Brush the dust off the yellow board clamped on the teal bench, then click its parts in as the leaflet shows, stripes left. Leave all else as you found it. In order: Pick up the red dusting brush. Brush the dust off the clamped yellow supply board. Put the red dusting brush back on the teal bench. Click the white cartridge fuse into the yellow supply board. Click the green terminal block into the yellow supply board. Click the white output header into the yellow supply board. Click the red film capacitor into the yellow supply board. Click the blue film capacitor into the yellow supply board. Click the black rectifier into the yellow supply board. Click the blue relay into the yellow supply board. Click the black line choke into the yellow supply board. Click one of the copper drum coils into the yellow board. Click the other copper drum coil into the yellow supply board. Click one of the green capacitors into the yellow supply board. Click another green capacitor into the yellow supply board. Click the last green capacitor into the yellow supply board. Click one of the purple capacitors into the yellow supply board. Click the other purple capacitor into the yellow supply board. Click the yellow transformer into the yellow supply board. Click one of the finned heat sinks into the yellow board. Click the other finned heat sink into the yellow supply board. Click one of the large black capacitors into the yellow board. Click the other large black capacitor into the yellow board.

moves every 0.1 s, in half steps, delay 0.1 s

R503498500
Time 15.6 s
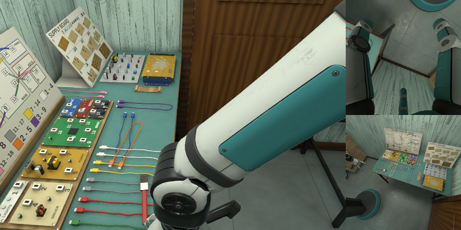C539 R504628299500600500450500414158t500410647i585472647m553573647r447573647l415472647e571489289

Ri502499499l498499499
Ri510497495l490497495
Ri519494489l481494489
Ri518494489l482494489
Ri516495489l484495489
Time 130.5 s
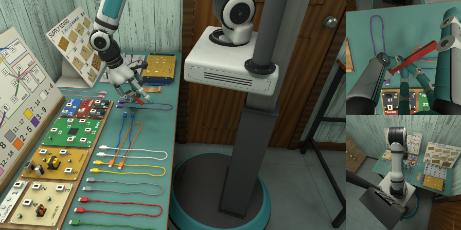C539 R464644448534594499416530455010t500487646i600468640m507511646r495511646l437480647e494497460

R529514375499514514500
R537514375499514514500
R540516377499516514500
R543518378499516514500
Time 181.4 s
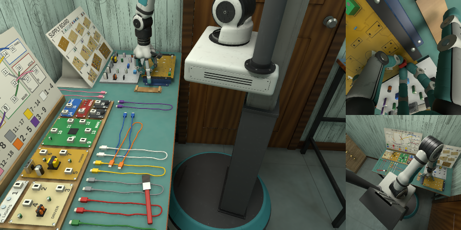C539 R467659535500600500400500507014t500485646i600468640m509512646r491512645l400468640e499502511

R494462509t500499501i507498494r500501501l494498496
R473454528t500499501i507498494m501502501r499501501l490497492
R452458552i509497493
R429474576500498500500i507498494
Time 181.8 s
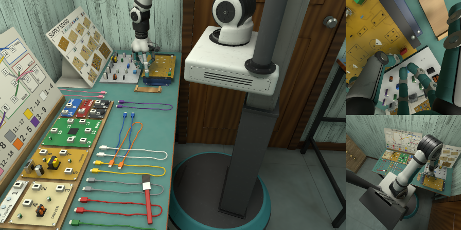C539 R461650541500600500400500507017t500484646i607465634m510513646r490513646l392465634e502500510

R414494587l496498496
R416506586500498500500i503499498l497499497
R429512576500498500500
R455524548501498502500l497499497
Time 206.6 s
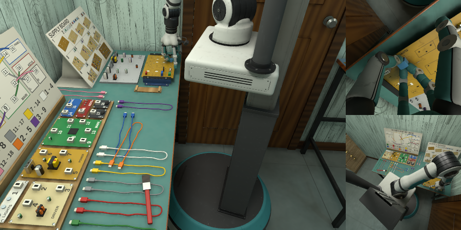C539 R498659570500600500400500504011t500485646i589471645m507511645r493511646l410471645e519505531

hold
R501504497
R501510497t500523485m499483491
R503512498
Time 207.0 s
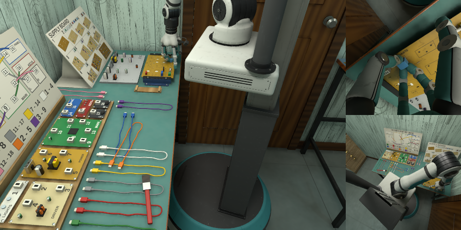C539 R498659570500600500400500504011t500485646i589471645m507510645r492510645l410471645e519505531

R503514498
hold
Rt500522486m490485489r511485488
R501506497
R501500497
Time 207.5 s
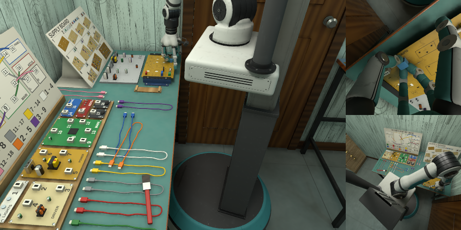C539 R498659570500600500400500504011t500486646i589471645m506511645r493511645l410471645e519505531

R502498499
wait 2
Rt500511494m495492495r505491495
Rt500499500m500499500r500499500
Rm500501500r500501500
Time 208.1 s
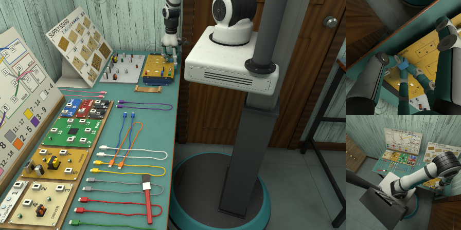C539 R498659570500600500400500504012t500485646i589471645m507512645r493512646l410471645e519505531

Rm500500499r500500499
Rt500500499m500500499r500500499
Rt500499499m501501499r499501499
Rt500496500m503503500r497503500
Rt500496500m503503500r497503500
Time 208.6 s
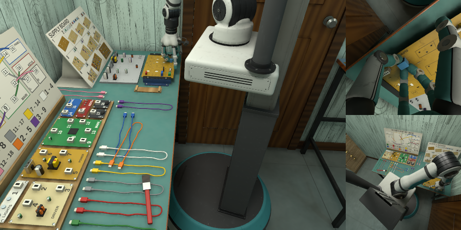C539 R498659570500600500400500504017t500483646i589471645m508514645r492513645l410471645e519505531

Rt500498500i503499499l497499499
Ri513496493m502502501r498502501l487496492
R501488497t500499501i516495490m502501501l484495489
R501472497i516495489m502501501r498501501l484495489
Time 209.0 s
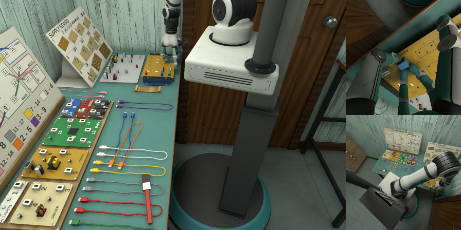C539 R498659570500600500400500504024t500480646i596469642m511516645r489516646l403469641e519504531

R494458494i511496492l489496492
R481452488i508497493l493498494
R457462475l497499497
R428480457i504499497l498499498
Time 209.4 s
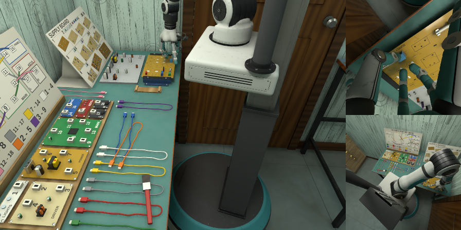C539 R495651568500600500400500505026t500479647i609464632m512517646r488517646l390464632e519499524

R404494446l498499498
R394500440i503499497l496499496
R393500439l497499497
R391498440
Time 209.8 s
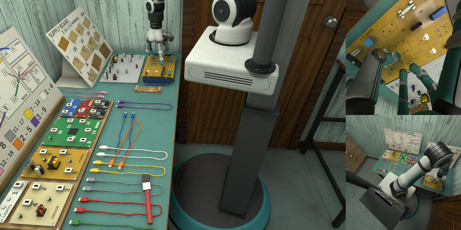C539 R473650557500600500400500504026t500479647i612464629m512517646r488517647l390464632e508500517

R391498440
R393498439
R391498440
R391498440
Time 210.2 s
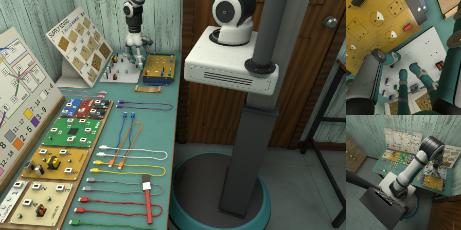C539 R449649543500600500400500505026t500479647i613463629m512517646r488517647l389464631e496504509

R401502445
R419508455
R446518469
R475530485
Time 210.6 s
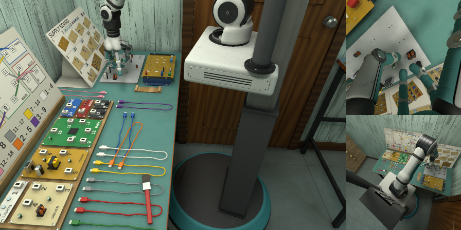C539 R429651532500600500400500504026t500479647i613463629m512517646r488517647l389464631e487510504

R492528495
hold
R501500502
hold
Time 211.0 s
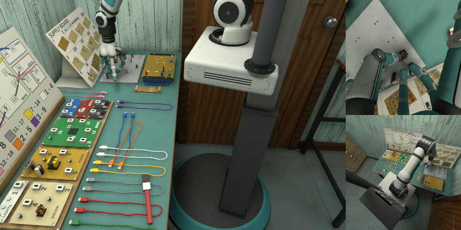C539 R427655531500600500400500504026t500479647i613463629m512517646r488517647l389464631e485513504

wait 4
R503498501
hold
R503498501
hold
R503498501
R503500501
R503510501
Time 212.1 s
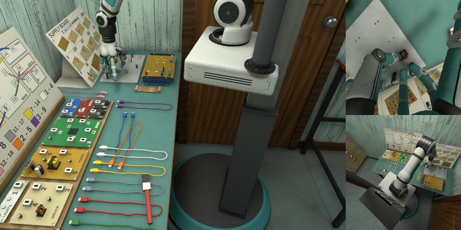C539 R427656531500600500400500504026t500479647i613463629m512517646r488517647l389464631e485513504

R503522501500498500500
R503528501
R503526501
R503514501
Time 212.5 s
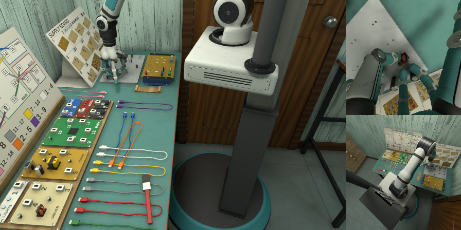C539 R427661531500600500400500504026t500479647i613463629m512517646r488517647l389464631e483517505

hold
R500498500
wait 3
Rt500504500m499498501r502497500
Rt500505500m498497501r503496500
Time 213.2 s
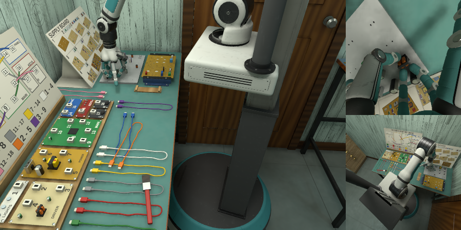C539 R427662531500600500400500504026t500479647i613463629m512517646r488517647l389464631e483517505

Rt500505500m497496500r503496500
Rt500505500m497495500r503496500
Rt500501500m497495500r500499500
R503498501t500505497i499500501m497496497r503496497l499500499
